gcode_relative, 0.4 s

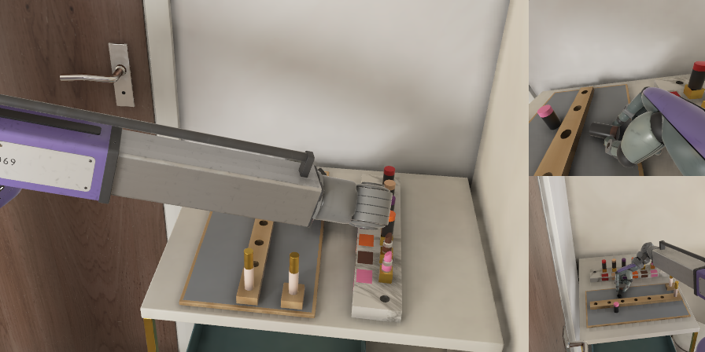R 562 480 844, -71 5 -70, 7 100 0, 1, tips 16 33 121, 16 65 123, 7 33 81, -8 30 73, -17 31 64. Base. Camera 874 -530 1619, -31 77 -55, 93 37 0

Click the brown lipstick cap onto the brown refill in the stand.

G91 G1 X0.0 Y0.5 Z3.0 A0.0 B0.0 C0.0 S0.0
M100 (middle) 0.1 -1.1 -5.8
M100 (ring) 0.3 -1.5 -5.2
M100 (little) 0.3 -0.8 -3.3
